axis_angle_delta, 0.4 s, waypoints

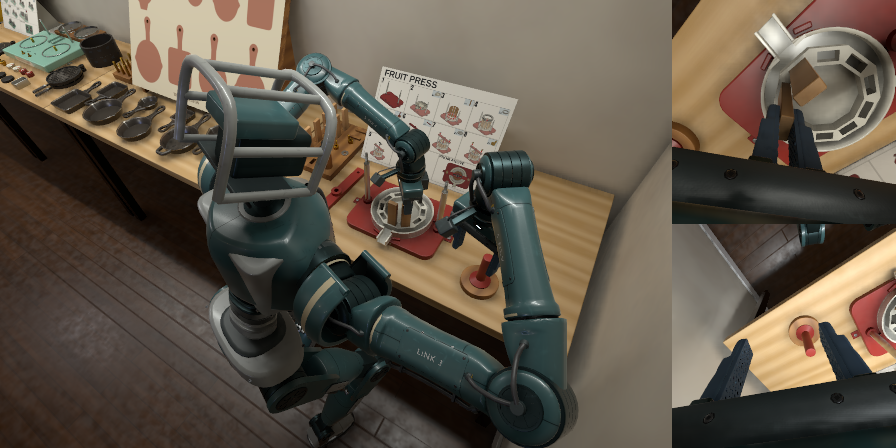R 288 -299 293, 1 1 -100, 0 100 1, 69. L 390 -25 119, 1 0 -100, 56 83 0, 11. Base. Camera -122 -503 896, 33 55 -77, 80 -59 -8

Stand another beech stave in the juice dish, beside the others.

right position: 0.0 0.0 0.0
left position: -0.1 0.0 0.0; rotation: 0.50 0.87 0.01 0.5; gripper: 2.6
base: 0.0 0.0 0.0
